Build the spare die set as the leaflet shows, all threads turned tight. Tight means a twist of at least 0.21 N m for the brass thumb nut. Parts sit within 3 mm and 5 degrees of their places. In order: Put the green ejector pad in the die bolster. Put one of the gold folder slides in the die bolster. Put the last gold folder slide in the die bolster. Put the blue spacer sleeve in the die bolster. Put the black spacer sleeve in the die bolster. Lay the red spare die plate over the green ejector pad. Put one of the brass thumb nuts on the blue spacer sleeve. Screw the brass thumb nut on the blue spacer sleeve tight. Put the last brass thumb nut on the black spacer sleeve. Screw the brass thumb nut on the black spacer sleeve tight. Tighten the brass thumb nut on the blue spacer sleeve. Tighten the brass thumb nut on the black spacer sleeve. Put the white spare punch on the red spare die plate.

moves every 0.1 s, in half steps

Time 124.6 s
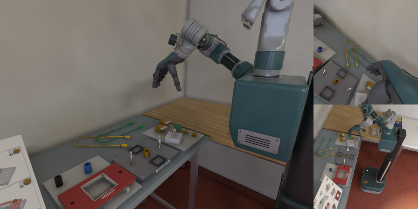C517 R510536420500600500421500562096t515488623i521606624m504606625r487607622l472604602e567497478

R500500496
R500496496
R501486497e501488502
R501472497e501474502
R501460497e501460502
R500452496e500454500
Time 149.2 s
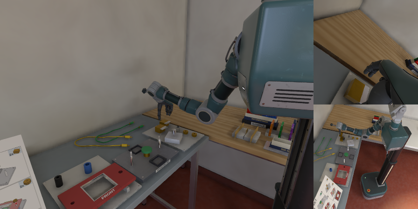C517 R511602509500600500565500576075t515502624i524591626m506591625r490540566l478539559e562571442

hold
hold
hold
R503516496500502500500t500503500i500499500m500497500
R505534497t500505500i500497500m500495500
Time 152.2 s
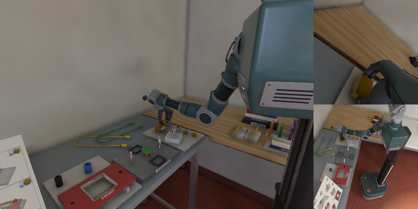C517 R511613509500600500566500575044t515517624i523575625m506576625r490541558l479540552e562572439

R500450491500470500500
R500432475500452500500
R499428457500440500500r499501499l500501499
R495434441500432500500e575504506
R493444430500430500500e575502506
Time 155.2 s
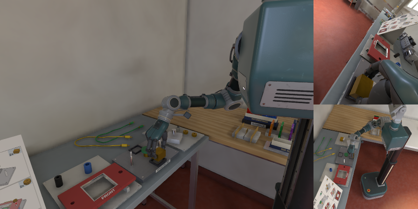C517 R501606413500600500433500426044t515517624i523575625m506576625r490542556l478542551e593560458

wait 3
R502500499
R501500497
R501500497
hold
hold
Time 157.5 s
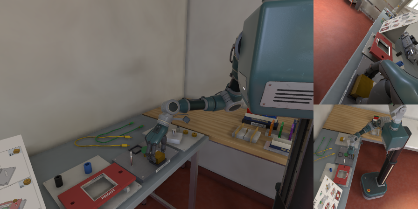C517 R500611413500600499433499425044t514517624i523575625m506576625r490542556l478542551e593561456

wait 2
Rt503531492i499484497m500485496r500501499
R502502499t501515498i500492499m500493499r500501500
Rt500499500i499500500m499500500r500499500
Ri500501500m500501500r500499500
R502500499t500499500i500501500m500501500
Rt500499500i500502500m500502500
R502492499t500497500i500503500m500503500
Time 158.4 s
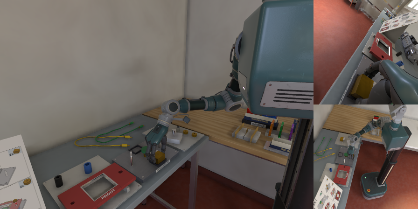C517 R501611413500600499433499425050t514514624i523578626m506578625r490542556l478542551e593561456

R501468506t500492500i500509500m500509500r500499504l500499501
R502446520t500488500i500513500m500513500r500499503l501497503
R502442561t501491500i500510500m500509500r500499507l501498506
R505454603l500499504
R507470631r500499503l500500502e522438547
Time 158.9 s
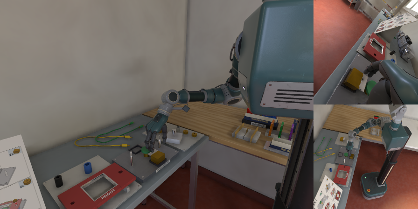C517 R501601425500600500434500425074t515502625i523591626m506591625r490540563l478540556e594553464

R509480635r500500502l500500502e520446537
R509488635502498499500r500500502e513456527
R509490635e505464522
R509494635r500500501l501500502
R509498635
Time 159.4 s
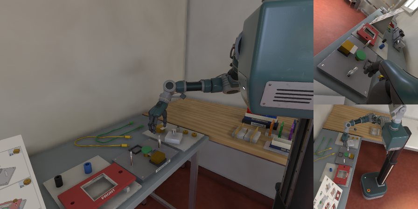C517 R502598456500600500434500425075t515502624i523591626m506591625r490540565l478540558e597543471

R509502635
R508508629502500499500
R506516602
R506522568
R504518532
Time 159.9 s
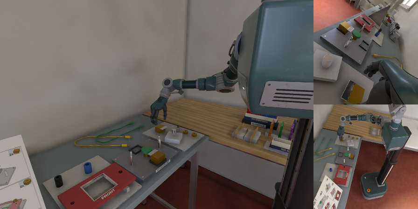C517 R504601488500600499434499425075t515502624i523591626m506591625r490540566l479540559e590542473

R503506510
hold
hold
hold
R501518497t500502500i500499500m500497500
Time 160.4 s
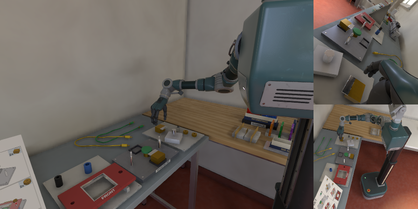C517 R504602489500600500434500425075t515502624i523591626m506591625r490540566l479540559e589543472

R501534497t500505500i500496500m500495500
R500544496
R501540497t500504500i500496500m500495500
R501532497t500504500i500496500m500495500
R503522496t500504500i500496500m500495500
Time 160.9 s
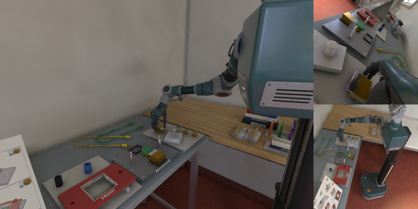C517 R504612489500600500434500425061t515508625i523585626m506583625r490540566l479540559e586547470

R503512496t500504500i500496500m500495500
Rt500504500i500496500m501495500
Rt500504500i500496500m501495500
Rt500504500i500496500m500495500
Rt500504500i500495500m500499500
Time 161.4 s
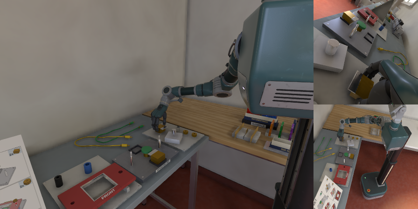C517 R504613489500600500434500425050t516513625i523579626m506576626r490540566l479540559e586547470

Rt500499500i500495500m500501500
Ri500495500
Rt500505499i500498499m500496499
Rt501518497i500492498m500491497r500501498l500500498
Rt502530494i499487497m499486496r500500497
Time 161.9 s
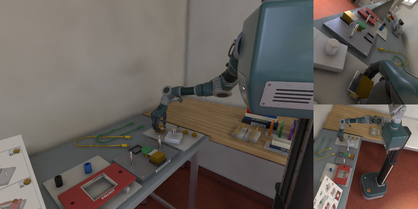C517 R504613489500600500434500425046t515515624i524575625m507575625r490540565l479540558e586547470

Rt502532493i499484497m499485496r500500497l501500497
Rt502532492m499484495r500500497
Ri498483496r500500497l501500498
Rr500500497l500500498
Rr500500497l500500498
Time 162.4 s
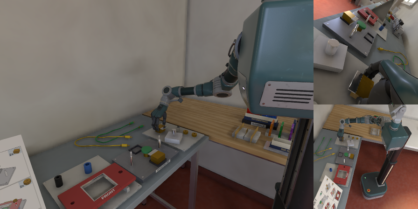C517 R504613489500600500434500425044t515516624i523575625m506575625r490540560l479540555e586547470

R502496499
Rr500501498l500501498
hold
hold
R492476482r500501498l500501498
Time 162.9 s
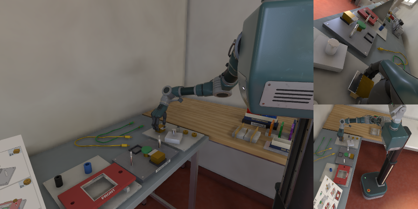C517 R504613490500600500434500425044t515516624i523575625m506575625r490541558l479541552e586547470

R480458461
R462452427
R449462400500498500500r499502499
R439472383
R436478382
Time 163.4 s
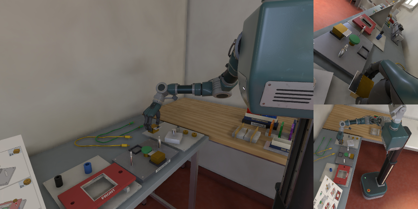C517 R492604468500600500435500424044t515516624i523575625m506575625r490543556l478542551e585548469

R438486381
R438490381
R438496381500498500500
R438502385
R455512411
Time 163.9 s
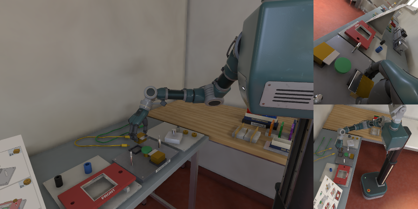C517 R477603440501600501436501423044t515516624i523575625m506575625r490543556l478542551e573556462

R471520440499500503500
R489518472
R499512489
hold
hold
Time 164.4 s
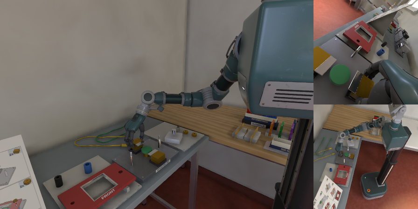C517 R474607435500600500436500424044t515516624i523575625m506575625r490543556l478542551e569560459

hold
R501498497
R501502497500498500500
R501508497
R503510496
R503508496
R503506496
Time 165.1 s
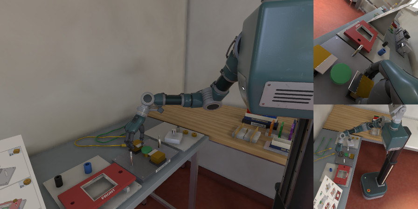C517 R474609435500600500436500423044t515516624i523575625m506575625r490543556l478542551e569560458

R501506497
R501508497
R502508499
R502508499
R501508497
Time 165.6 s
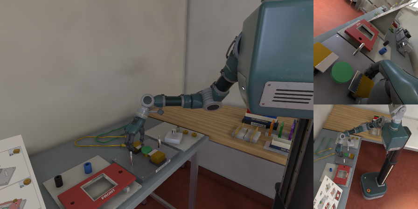C517 R474611435500600500436500423044t515516624i523575625m506575625r490543556l478542551e569561457

hold
R501498497
Ri499484497
hold
hold
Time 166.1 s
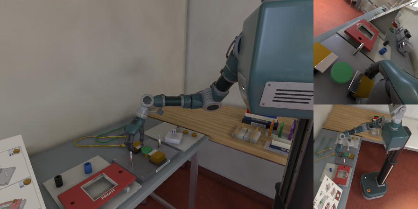C517 R474611435500600500436500423044t515516624i523575625m506575625r490543556l478542551e569561457

hold
R502500499t502528493i499486497m500487496
R502502499t501512498i500494499m500494499
Rt500499500i500501500m499500500
R501500497t500499500m500501500
R502498499t500499500i500502500m500502500
R501492497t500499500i500502500m500502500
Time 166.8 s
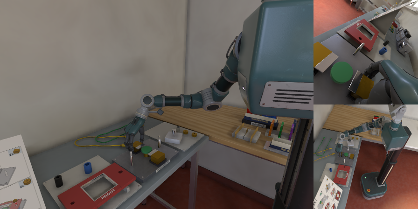C517 R474611435500600500436500423049t515513624i524577625m506578625r490543556l478542551e569561457

R496470493t500496500i500504500m500504500
R485450485500498500500t500494500i500507500m500508500r500499502l500499501
R455446461500496500500m500506500r500498506l501498506
R425458434500494500500t500498500r500499505l500499504
R402470419500494500500r500498504l500499502
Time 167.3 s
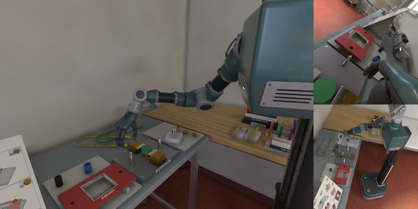C517 R464601426500600500439500421062t515508624i524584625m506585625r490541561l478540555e559560456

R399478417500492500500t500501500r500498504l501499503
R400486416500492500500
R401492418501492502500r500500502
R401498418501494502500r500501502l500500502
R405502420501494502500
